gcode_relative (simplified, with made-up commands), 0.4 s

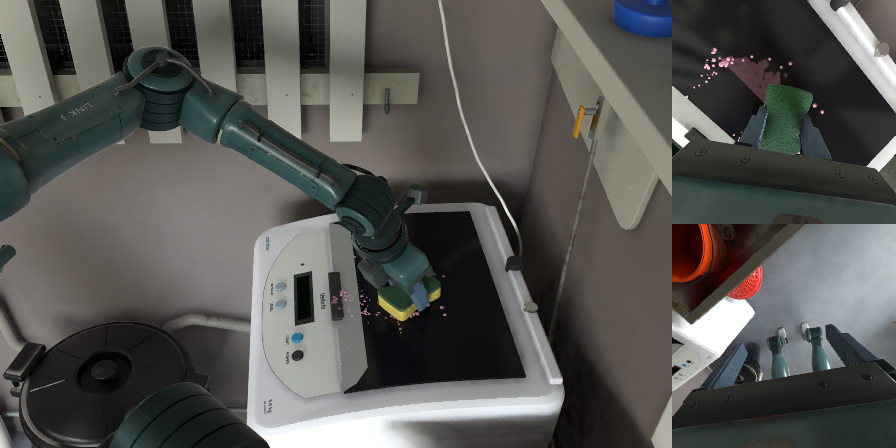R 481 1 1032, 0 0 -100, 0 -100 0, 110. L 458 596 815, 24 32 -92, 84 -55 3, 44. Camera 611 -163 1544, -26 74 -62, 94 34 1

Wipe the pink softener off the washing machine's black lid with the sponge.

T2 G91 G1 X-33.6 Y-52.0 Z-6.1 A2.3 B0.1 C-21.8 S42.8
